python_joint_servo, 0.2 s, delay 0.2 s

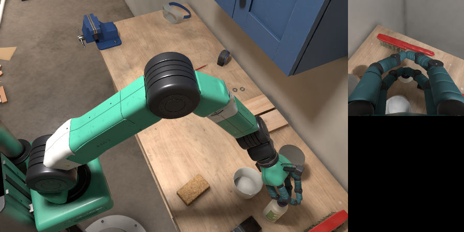R joints 16 45 97 -86 31 -149, 640 -301 200, 34 -63 -70, -88 -47 0, 0, tips 18 -5 147, 18 7 147, -18 4 146, -18 -9 147. Torso joints 936. Camera 204 -412 988, 25 53 -81, 91 -42 1
arm.servo_j([0.283, 0.792, 1.693, -1.500, 0.535, -2.598])
arm.gripper.move(0.000)
arm.move_thumb(0.018, -0.005, 0.147)
arm.move_index(0.018, 0.007, 0.147)
arm.move_middle(-0.018, 0.004, 0.146)
arm.move_ring(-0.018, -0.009, 0.147)
torso.move(0.936)

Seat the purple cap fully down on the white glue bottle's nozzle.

arm.servo_j([0.282, 0.777, 1.690, -1.470, 0.535, -2.632])
arm.move_thumb(0.018, -0.002, 0.145)
arm.move_index(0.018, 0.000, 0.145)
arm.move_middle(-0.018, -0.001, 0.145)
arm.move_ring(-0.018, -0.002, 0.145)
